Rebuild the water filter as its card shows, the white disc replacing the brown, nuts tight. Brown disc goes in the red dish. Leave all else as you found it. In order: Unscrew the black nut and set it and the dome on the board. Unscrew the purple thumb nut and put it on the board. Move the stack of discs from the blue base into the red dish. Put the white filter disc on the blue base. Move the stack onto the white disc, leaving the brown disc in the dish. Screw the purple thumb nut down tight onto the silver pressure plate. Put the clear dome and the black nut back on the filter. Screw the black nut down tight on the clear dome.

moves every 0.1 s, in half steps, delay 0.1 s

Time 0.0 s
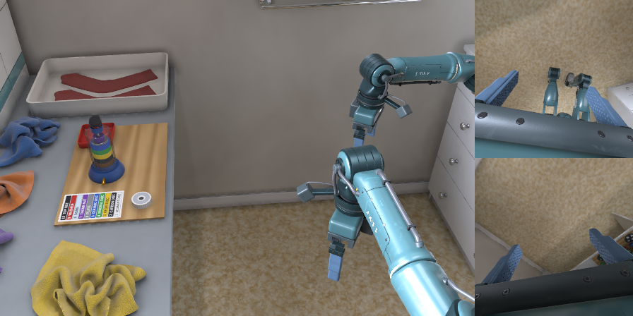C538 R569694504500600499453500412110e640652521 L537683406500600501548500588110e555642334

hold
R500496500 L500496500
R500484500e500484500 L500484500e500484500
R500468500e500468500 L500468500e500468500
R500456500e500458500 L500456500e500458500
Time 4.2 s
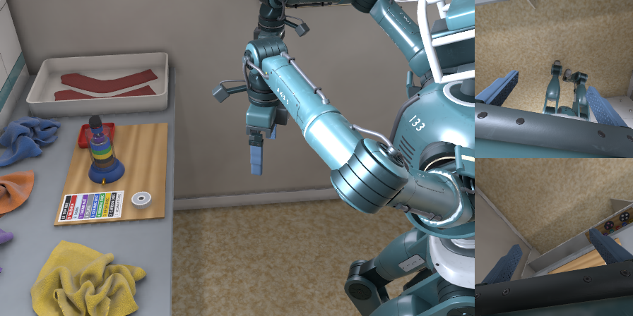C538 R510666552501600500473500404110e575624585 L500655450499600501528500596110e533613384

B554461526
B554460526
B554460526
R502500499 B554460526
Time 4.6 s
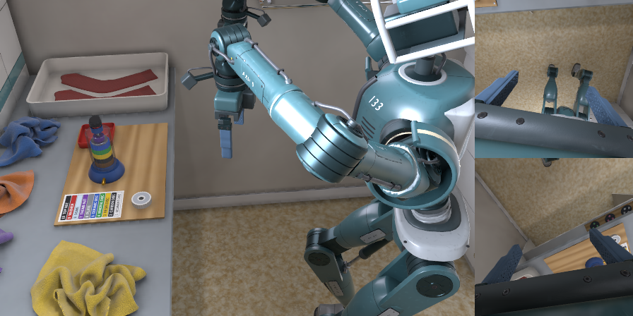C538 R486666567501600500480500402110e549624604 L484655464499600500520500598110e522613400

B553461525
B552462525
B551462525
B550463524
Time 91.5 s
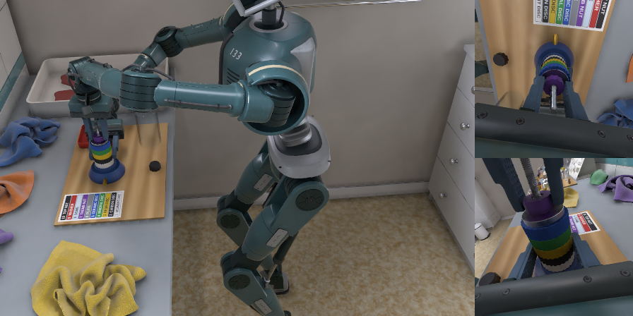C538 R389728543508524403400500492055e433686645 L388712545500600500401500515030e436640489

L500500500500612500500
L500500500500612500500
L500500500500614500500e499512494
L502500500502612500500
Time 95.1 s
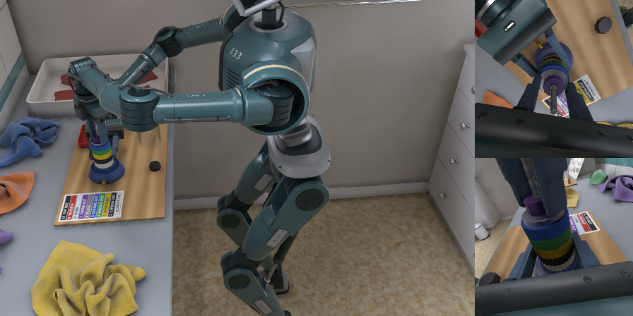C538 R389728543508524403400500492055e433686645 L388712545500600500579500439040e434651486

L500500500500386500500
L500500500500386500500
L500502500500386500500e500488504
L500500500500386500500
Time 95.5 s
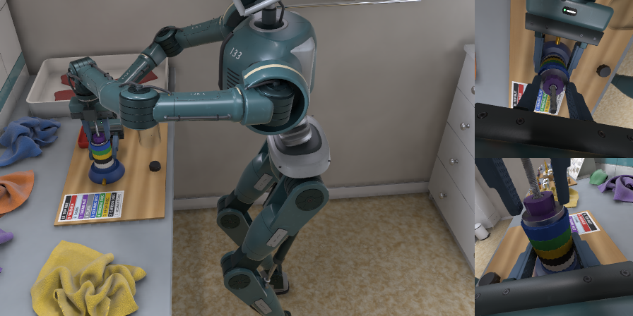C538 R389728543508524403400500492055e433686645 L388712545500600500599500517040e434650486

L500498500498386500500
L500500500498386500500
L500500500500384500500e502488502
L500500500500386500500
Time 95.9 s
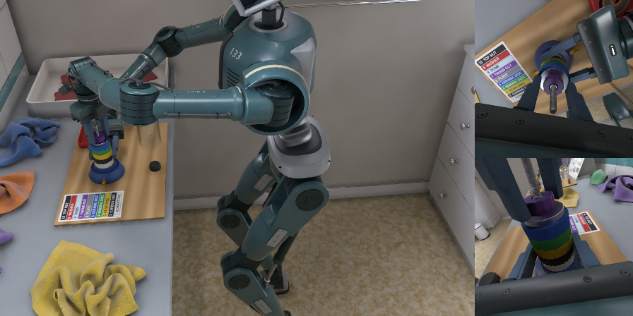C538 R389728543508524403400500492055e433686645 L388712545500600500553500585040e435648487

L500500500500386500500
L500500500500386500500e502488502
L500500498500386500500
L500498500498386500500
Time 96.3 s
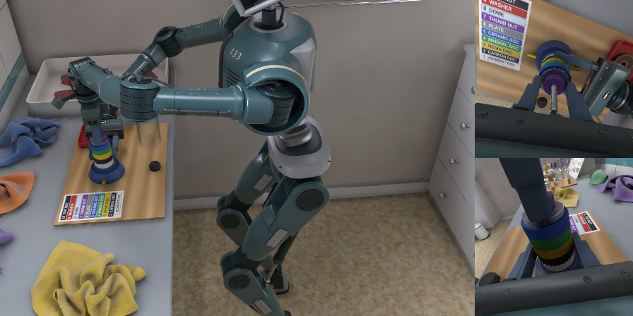C538 R389728543508524403400500492055e433686645 L388712545500600500473500596040e435645487

L500500500498386500500e502484506
L500500500500386502500
L500500500500396502460
L500500500500438500500
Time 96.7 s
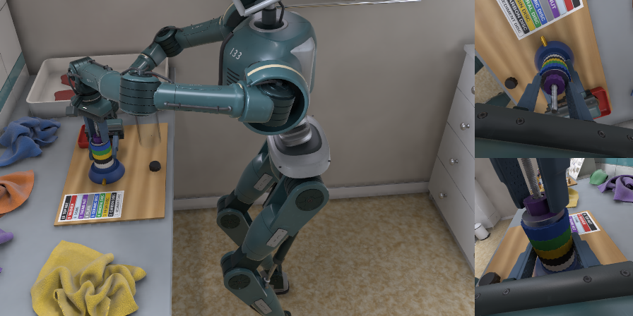C538 R389728543508524403400500492055e433686645 L388712545500600500411500546040e435642488

L500500500500492500500
L502500500500550500500e500502498
L500500500500592500500
L500500500500610500500e500508496
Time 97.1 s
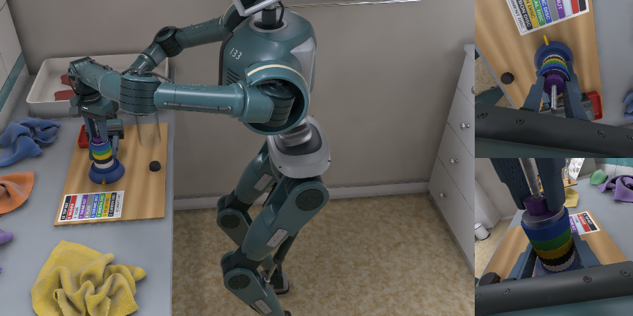C538 R389728543508524403400500492055e433686645 L388712545500600500414500552030e435642488

L500500500500614500500
L500500500500614498500
L502500500500614498500e498512498
L502500500500612500500
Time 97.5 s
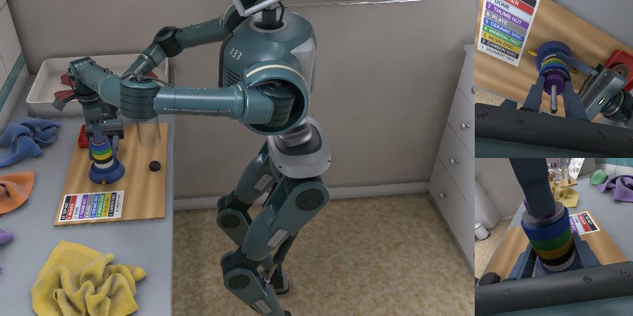C538 R389728543508524403400500492055e433686645 L388712545500600500480500598030e435645487

L500500500500614500500
L500500500500612498500e498512500
L500500500500612498500
L502500500500614500500e500508496
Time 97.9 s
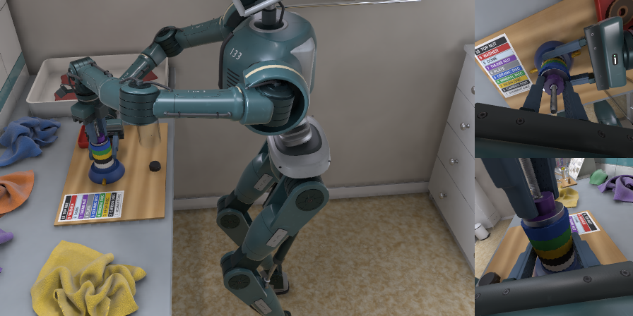C538 R389728543508524403400500492055e433686645 L388712545500600500558500582030e435647487

L502500500502614500500
L500500500500612498500e500504500
L502500500500614498500
L502500500500614498500
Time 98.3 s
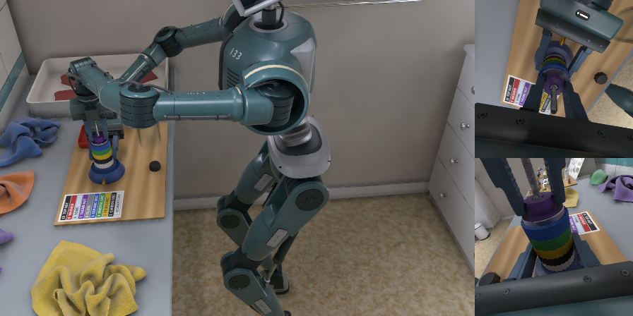C538 R389728543508524403400500492055e433686645 L388712545499600500599501513030e434649486

L502500500500614498500e500508498
L502500500500614498500
L502500500500614498500
L502500500500614498500e498506502
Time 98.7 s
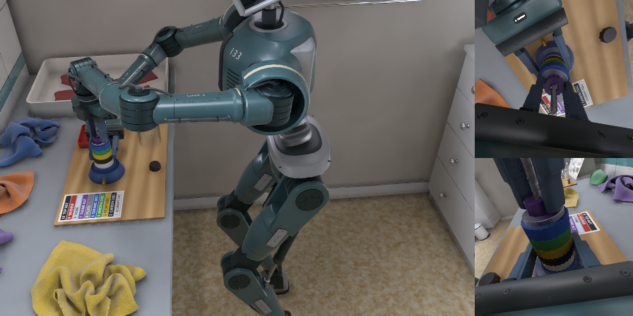C538 R389728543508524403400500492055e433686645 L388712544499600500577501436030e434651486

L502500500500608498500
L502500500500570498500
L502500500500530500500
hold
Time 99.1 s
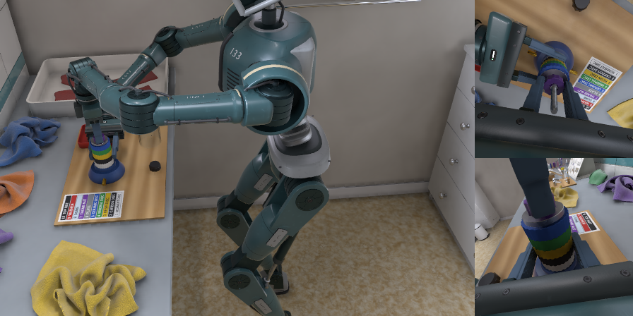C538 R389728543507524403400500493055e433686645 L388712545500600500528500404030e434652486

hold
R500500500500498500523 L500500500500502498523
hold
L500500500500502500500
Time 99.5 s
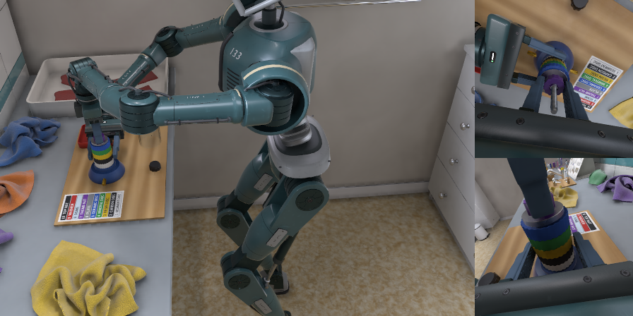C538 R389728543507524403400500492066e433686645 L388712544500600500527500404036e434652485

hold
hold
L500500500
R498500502 L500498500500498500500
R499498514 L500488500500486500500
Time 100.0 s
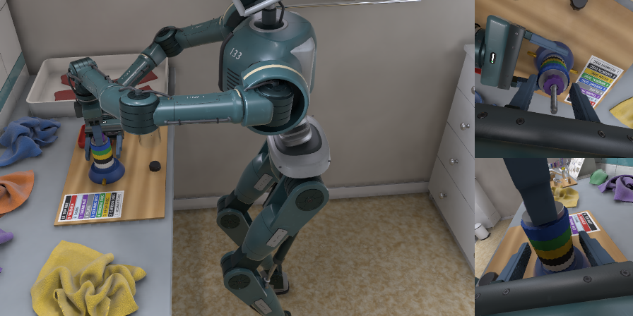C538 R389728543508524403400500492078e433686645 L388712545500600500526500403053e434652485

R499494530 L500474500500468500500
R496488552 L500456500500446500500e504472500
R496484571500500500514 L500442500500428500500e504460504
R495484587502500500500 L502436502500416500500e504460506
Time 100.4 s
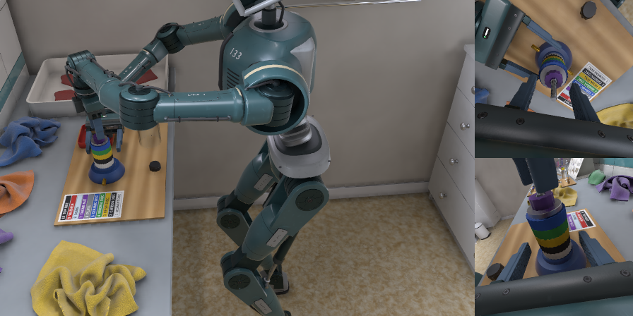C538 R388726551508524403400500492078e435685649 L388705544500600500553500415053e435649485

R496486597504500500500 L508440501498414500500e506462503
R496488601504500500500 L524458502498420500500e509468493
R497490603504500500500 L547478506500424500500e510476481
R501492602504500500500 L569494508500416500500e514480471
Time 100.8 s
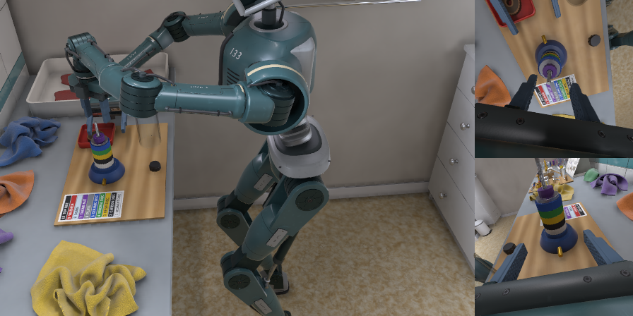C538 R387723571507526404400500493092e440680661 L392695545500600500591500460053e436641485

R506492598506500501500 L587498509500404500500e517472468
R525494584 L593504510500398500500e518472472
R548496566504498500500 L589510511500394498504e514476481
R572500546506498499500 L579522509500392498500e511482487
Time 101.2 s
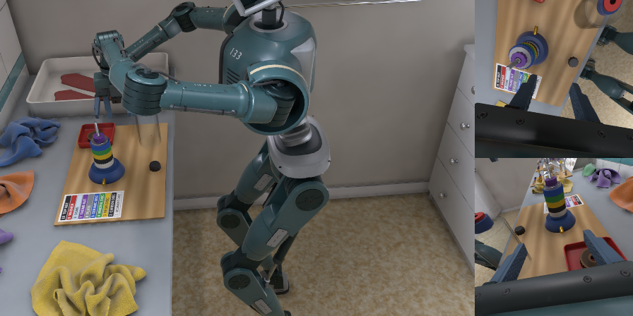C538 R391722591507530405400500493092e447676671 L410695547499600500596501527053e440636479

R587500527 L565536509500392500500e507486493
R590498517504500500500 L551552506500392500500e502494500
R581500511504500500500 L534564503500392500500e497502506
R561500507 L520580502500392498500e491514511
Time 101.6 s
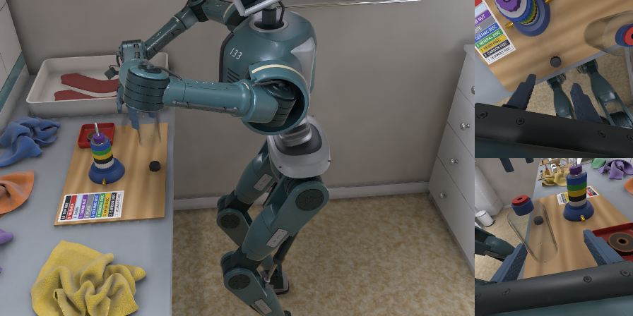C538 R408722596507533406400500493092e460672682 L422703549499600500549501587057e441633478

R543502504 L510590501500394500500e487522513
R522502502 L504588500500402500500e485528517
L500580500500414500500e485528517
L498560500500436500500e489522513
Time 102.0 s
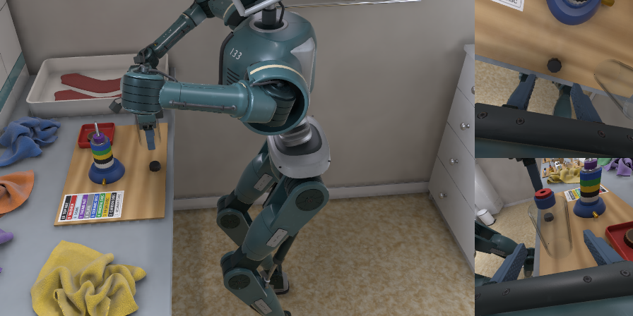C538 R416722597507534406400500493092e467670687 L424722549500600500478500598057e439637481

R498500500 L500540500500456500500
L500520500500476502500
hold
hold
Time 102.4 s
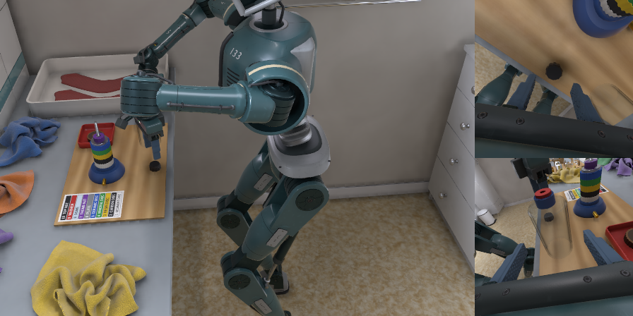C538 R416722597507534406400500492092e467670687 L424729549500600500451500587057e437641483

hold
hold
R501504490 L500514498
R502508478 L500532498
R503514462 L500550498
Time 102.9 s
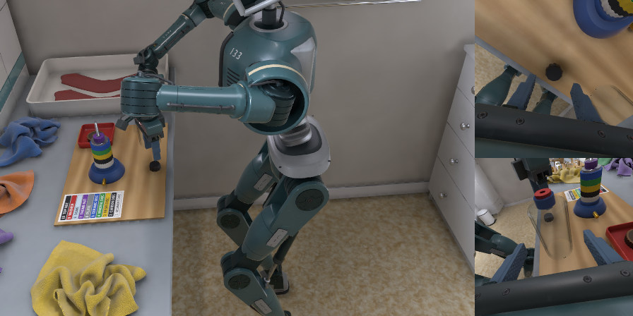C538 R416722596507534406400500492092e467670686 L424731549500600500452500588057e437641483

R504518451 L498556500
R505520445 L498550500
R505518445502500502500 L500538498500500500492
R504514457e474508482 L500522500
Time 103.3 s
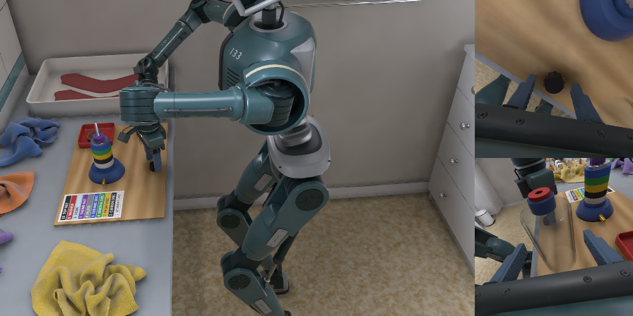C538 R417726585507534406400500492092e462673683 L424742549500600500452500588056e435648485

R502510474500500500492e481502488 L500510500500500500492e498500504
R501504488
R499502494 L500498500500500500492
R500502498500500500492
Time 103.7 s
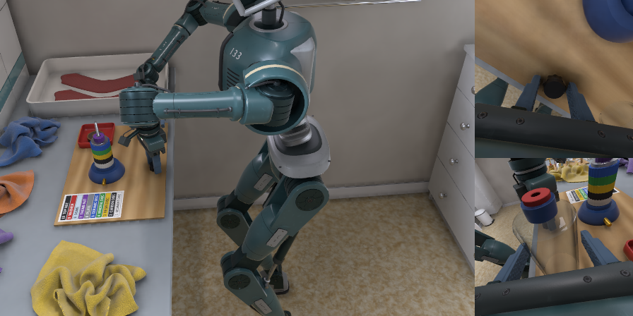C538 R417728580507534406400500492084e458674681 L424744549500600500452500588039e434649486

L500498500500500500492
R500500500500500500492 L500494500
R500498500 L500488500500500500492
R500488500500500500492 L500480500
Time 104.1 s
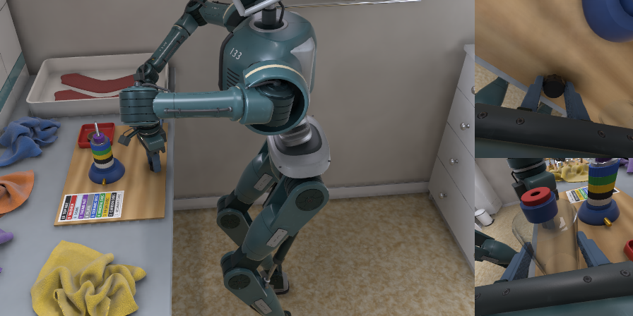C538 R417728580507534406400500492071e458674680 L424743549500600500452500587034e435649486

R500474500 L500474498
R500456500500500500492 L499468494500498500500
R500440500 L501466492500494500500
R500422500 L501468486500488500500
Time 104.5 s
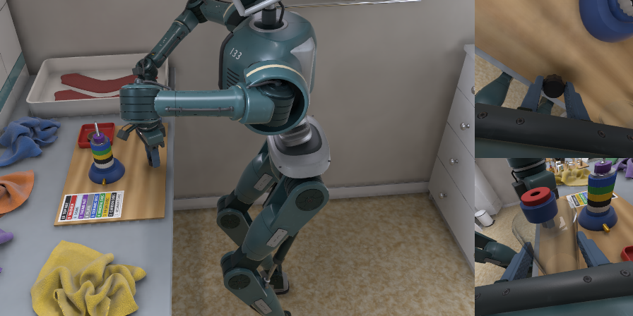C538 R417722580507534406400500492070e459672681 L424737548500600500451500587034e435646484

R500406500 L500472478500484500500
R500396500 L502472474500480500500
R498394498 L502472474500480500500e514478477
R498396496e509460507 L502474474500480500500e516474475
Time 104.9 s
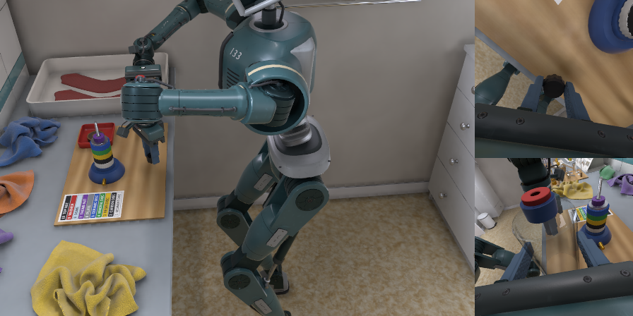C538 R417702580507535406400500492070e462665684 L424731543500600500440500580034e438642479

R493400493e502464502 L502474474500480498500
R484412481e487472493 L500472476500480498500
R475430466e470474482 L500472478500480500500
R462454449e451476468 L500470480500480500500
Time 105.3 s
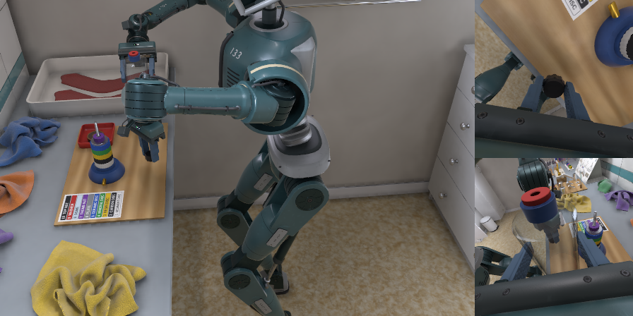C538 R415682577508535407400500492070e462657685 L424725538500600500429500571034e441637474

R450472436 L498470482500480500500
R444486428 L499468484498480500500
R441494425 L497466486498480500500
R441500425 L497466490500480500500
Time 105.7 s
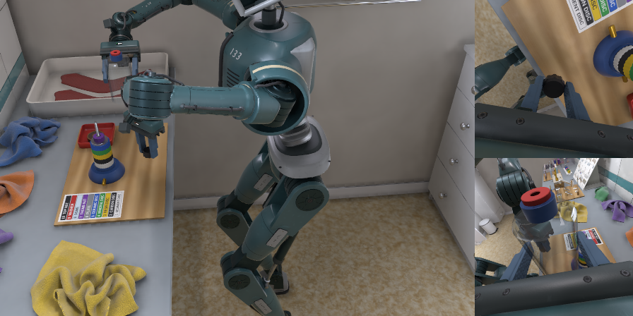C538 R405677564508535407400500491070e449653675 L424718534500600500419500559034e445633470

R441500425 L497466492500480500500
R446500432 L498464494500480500500
R453502440e461498439 L496464498500482500500
R464508455e472500452 L494462499500482500500
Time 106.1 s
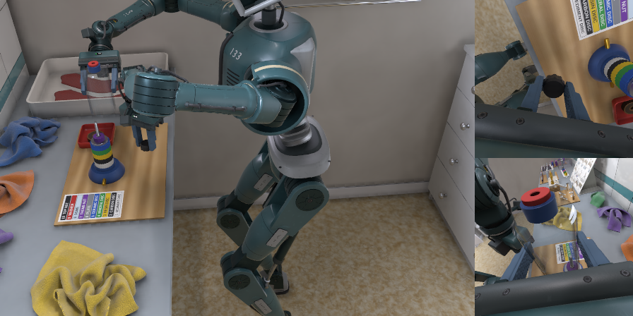C538 R393677549508535407400501491070e436653660 L424711533500600500412500547034e448630467

R475518470 L494462499500480500500
R487536485 L496462498500480500500
R496552494 L496464498500480500500
R500560500 L496466498500482500500
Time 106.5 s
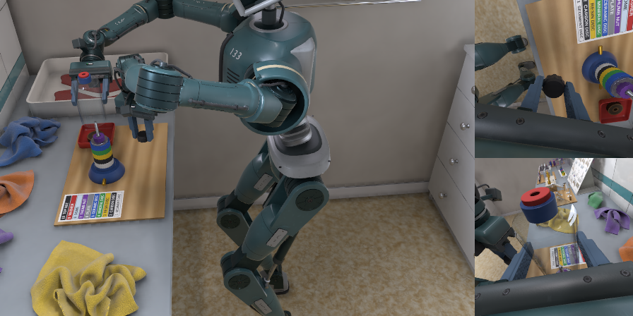C538 R388682543508534406400500492070e432655652 L423703532500600500406500534034e450626466

R502560500 L498472498500484500500
R502550500 L498478498500488500500
R500534500 L498484498500492500500
R500516502 L498492500
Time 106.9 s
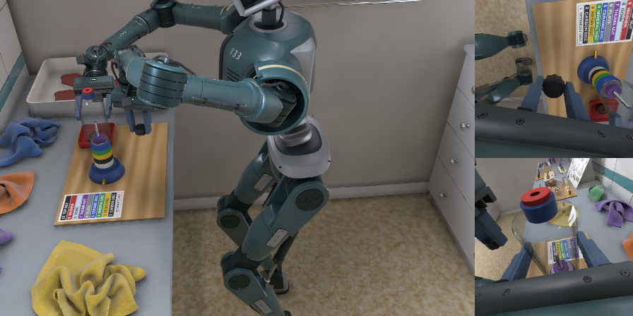C538 R389694543508534406400500492070e431663651 L422697532500600500403500524034e452623466

L500498500500498500500e502492504
hold
R500500500
L500500500
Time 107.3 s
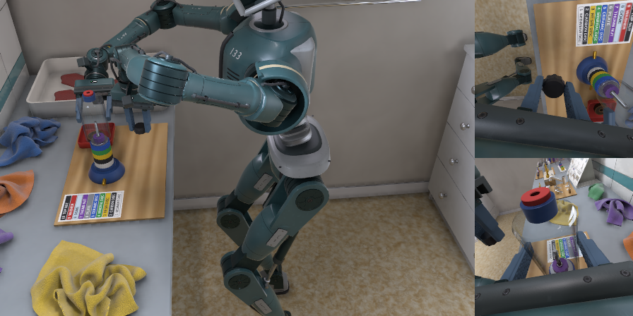C538 R389695543508534406400500492070e431664651 L422697532500600500402500522034e452622466

R502510498
R504520496
R504530496
R500536498
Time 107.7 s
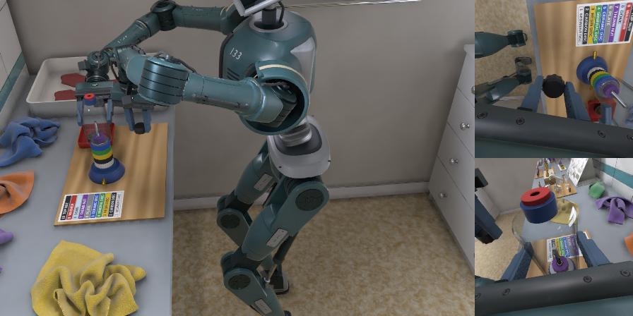C538 R389698542508534406400500492070e431665651 L422697532500600500403500522034e452622466

R500548500
R500554502e501528494
R500552502e501526494
R500546500e499524490 L498500500
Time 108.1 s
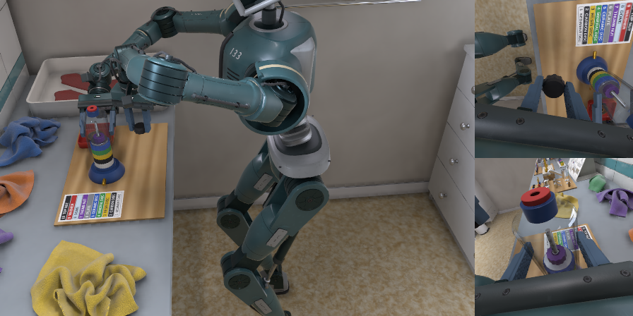C538 R389708542508534406400500492070e431671650 L422696532500600500403500522034e452622466

R500542500 L486498505500496500500
R500538500 L471496510500492500500
R500532500 L449494518500486500500
R500526500 L432492526500482500500
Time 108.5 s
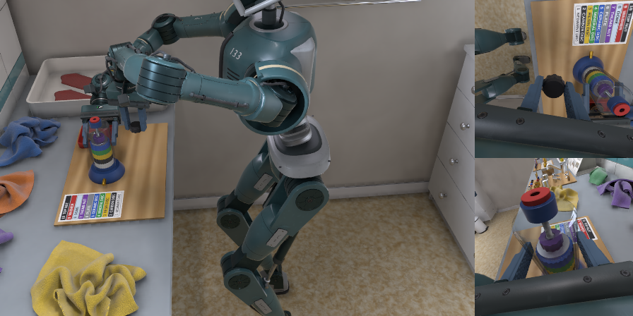C538 R389717542508534406400500492070e432676648 L418696533500600500402500518034e451622468

R500522500 L416492533500478500500
R500518500 L409490536500476502500
R500510500 L411490534500478502500e470512567
L422490529500480502500e475512562
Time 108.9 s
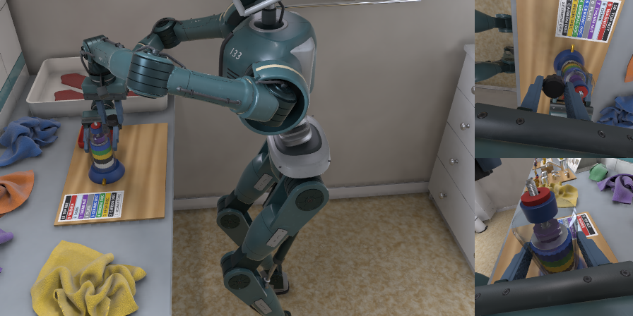C538 R389721542508534406400500492070e432679647 L400694540501600500400501502034e444625479

L440492521500484502500e480512552
L459496513500490502500
L479498508500494502500
hold
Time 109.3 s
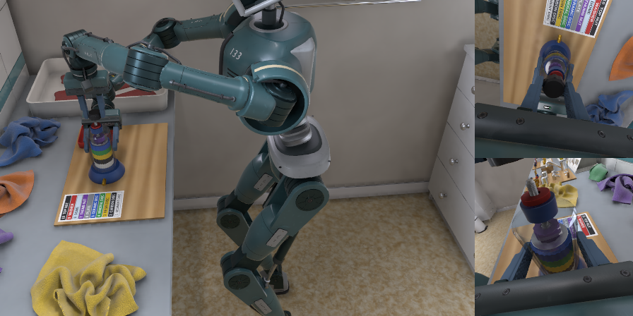C538 R389721542508534406400500492070e432679647 L389693544500600500400500492034e440628490

hold
hold
L498508498500500500490
L498516496
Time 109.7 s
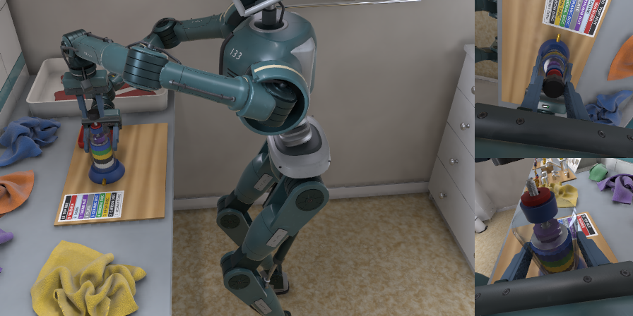C538 R389721542508534406400500492070e432680647 L388693545500600500400500491034e440628490

L498522496
L500520498
L500520500
L500518500500508500500
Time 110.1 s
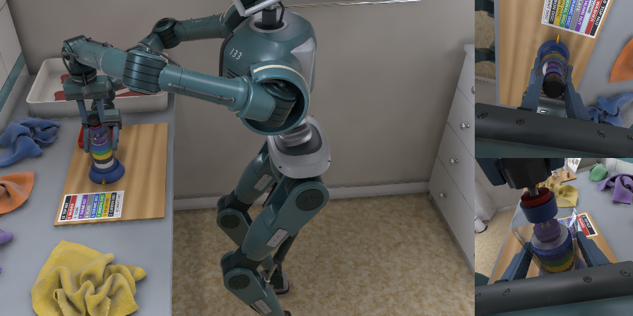C538 R389721542507534406400500492070e432679647 L388697544500600500400500491034e439630490

L498514498498546500500
L498506498500586500500e494514497
L498506498500606500500
L500506498500610500500
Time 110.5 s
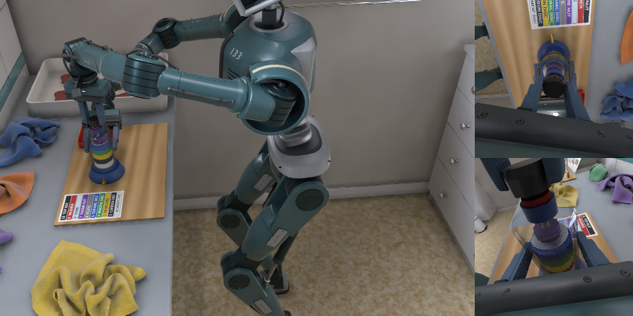C538 R389721542507534406400500492070e432680647 L388698544500600500405500532034e438632489

L500506498500612500500e494518495
L500506498500612500500
L500506498500614500500e496516494
L502506498500612498500
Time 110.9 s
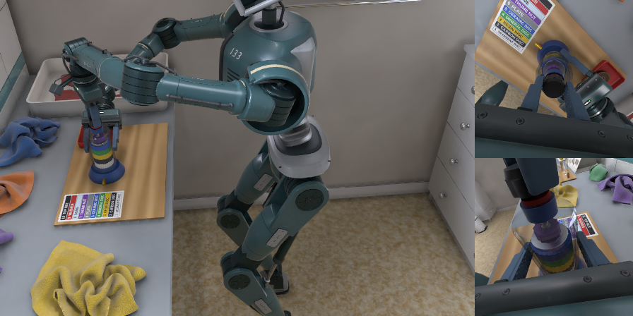C538 R389721542507534406400500492070e432679647 L388698544500600500457500590034e437635488

L502506498500612498500e498514494
L502506496500612500500
L502506496500612498500
L502506496500612498500e498514496
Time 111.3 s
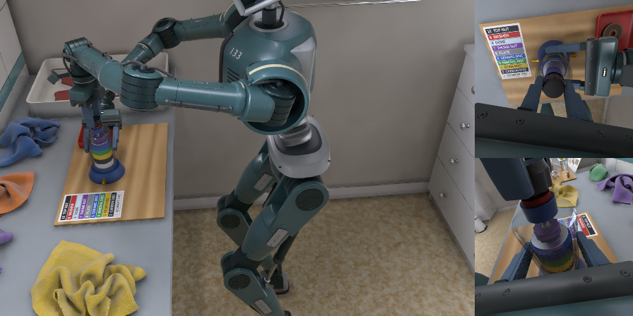C538 R389721542507534406400500492070e432679647 L388698545499600500536500593034e436638487

L501506494500612498500
L501506494500612498500
L501506494500612498500e498512496
L499506494500612500500
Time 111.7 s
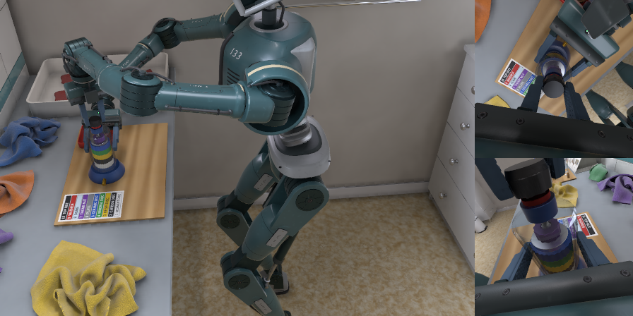C538 R389721542507534406400500492070e432679647 L388698545500600501592500539034e436641487

L499506494498612500500
L499506492498612498500e498510498
L497506492498612498500e498508500
L498506494498612500500e498508500
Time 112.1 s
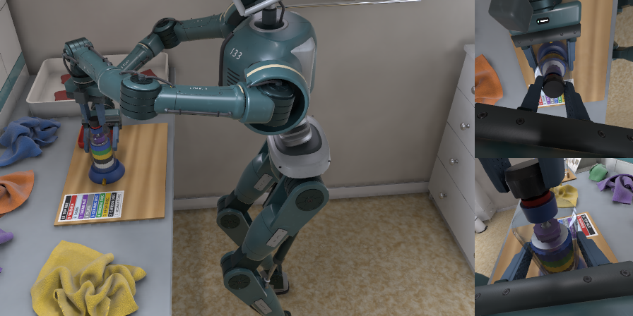C538 R389721542507534406400500492070e432679647 L388698545500600501592500460034e435643486

L498506494498612500500
L498506494500612500500
L496506494500610500500e498510498
L496506494498610500500
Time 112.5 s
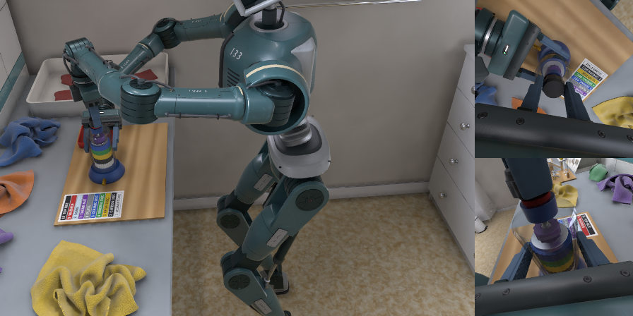C538 R389721542507534406400500492070e432680647 L389698545500600501534501406034e435646486

L496506496500612500500
L496506496500606500500e500506498
L496506496500568500500
L496506498500526500500
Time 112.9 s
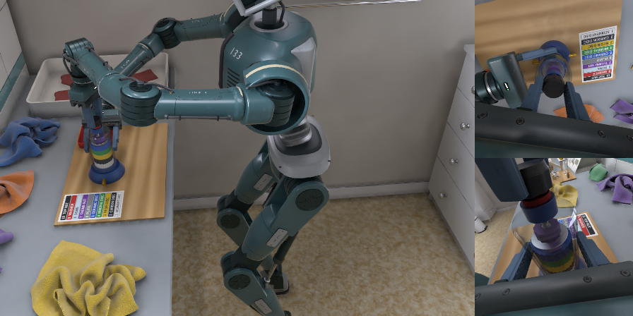C538 R389721542507534406400500492070e432679647 L389698544500600500461500408034e435647486

hold
hold
L496506498500456500511
L496506498498410500500
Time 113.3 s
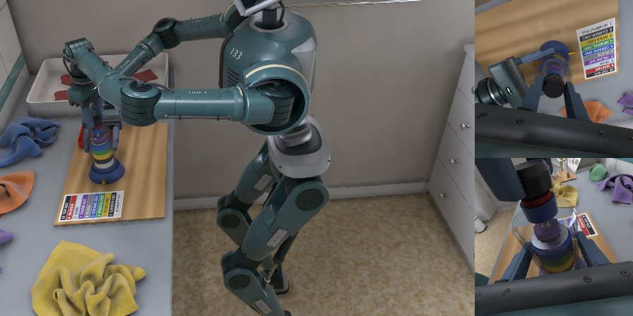C538 R389721542507534406400500492070e432680647 L389698544500600500459500409035e435647486

L498504498498390500500e502488502
L500500500500388502500
L500496500500388502500
L500498500500388500500
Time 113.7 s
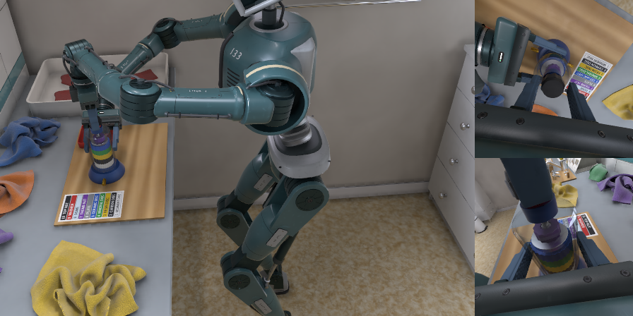C538 R389721542507534406400500492070e432680647 L388699544500600500536500407045e435646486

L500498500500388500500e502486502
L500500500500388500500
L500500500500388500500
L498500502500388500500e502488504
